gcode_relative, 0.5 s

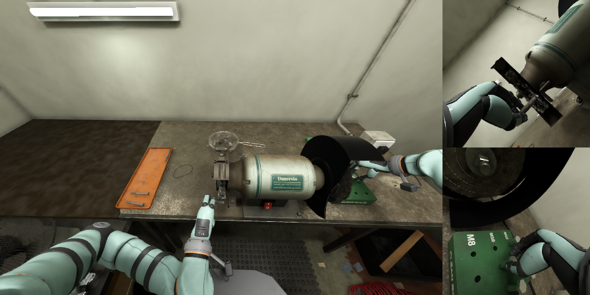R 455 -496 85, 5 0 -100, 85 52 4, 9, tips 13 28 104, 18 50 105, 3 51 106. L 321 41 114, 83 -5 -56, -56 3 -83, 4, tips 14 -29 104, 19 -46 106, 4 -46 105. Base. Head 2 40. Camera 102 2 550, 73 2 -68, 3 -100 0

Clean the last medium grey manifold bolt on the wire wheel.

T1 G91 G1 X0.0 Y0.0 Z0.0 A0.0 B0.0 C0.0 S0.0
T2 G91 G1 X0.0 Y0.0 Z0.0 A0.0 B0.0 C0.0 S0.0
